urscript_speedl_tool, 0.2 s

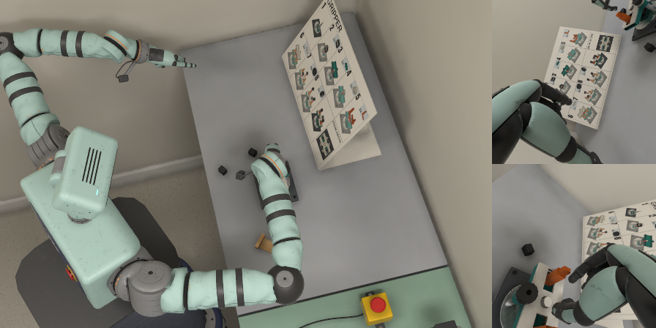R -50 1704 835, 0 100 0, 15 0 99, 19, tips 12 17 104, 13 61 105, 6 36 62. L -310 1615 1116, 32 89 33, -94 26 22, 61, tips 13 11 103, 13 -89 104, 5 -37 63. Base. Camera 1838, -6 89 44, 100 7 0

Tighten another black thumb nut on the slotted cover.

speedl(in_tool([0.034, -0.014, 0.015, 0.00, -0.01, -0.70]), a=5) # right
rq_move(196) # right
set_thumb([0.000, 0.000, 0.000]) # right
set_index([0.000, 0.000, 0.000]) # right
set_middle([0.000, 0.000, 0.000]) # right
speedl(in_tool([0.000, 0.000, 0.000, 0.00, 0.00, 0.00]), a=5) # left
rq_move(63) # left
set_thumb([0.000, 0.000, 0.000]) # left
set_index([0.000, 0.000, 0.000]) # left
set_middle([0.000, 0.000, 0.000]) # left
set_base([0.000, 0.000, 0.00])
